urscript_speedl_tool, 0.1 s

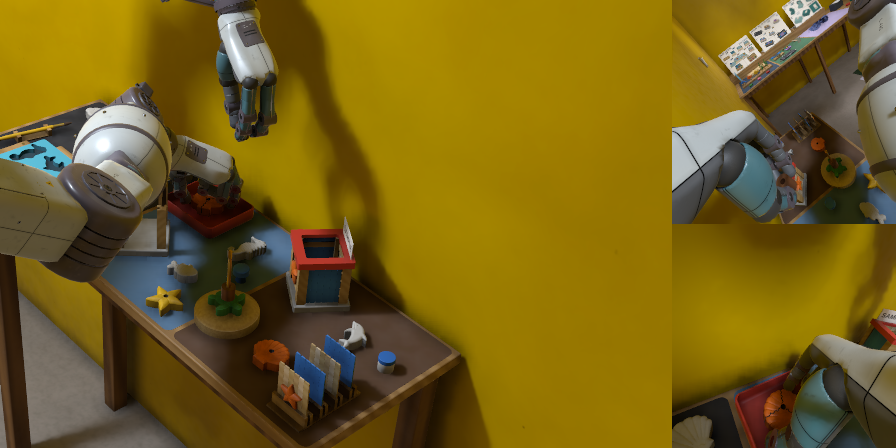R -116 1140 1653, 4 94 34, 100 -1 -7, 39, tips 21 17 153, 21 97 155, 9 55 78. L -56 884 1489, 0 100 0, -58 0 82, 11, tips 22 -40 153, 34 -72 154, 9 -71 154. Base. Camera 1166, 6 58 81, 100 -10 0

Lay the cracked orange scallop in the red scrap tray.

speedl(in_tool([0.000, 0.000, 0.000, 0.00, 0.00, 0.00]), a=5) # right
rq_move(173) # right
set_thumb([0.000, 0.016, 0.000]) # right
set_index([0.000, 0.000, 0.000]) # right
set_middle([0.000, -0.010, 0.050]) # right
speedl(in_tool([0.000, 0.000, 0.000, 0.00, 0.00, 0.00]), a=5) # left
rq_move(255) # left
set_thumb([0.000, 0.000, 0.000]) # left
set_index([0.000, 0.000, 0.000]) # left
set_middle([0.000, 0.000, 0.000]) # left
set_base([0.000, 0.000, 0.00])
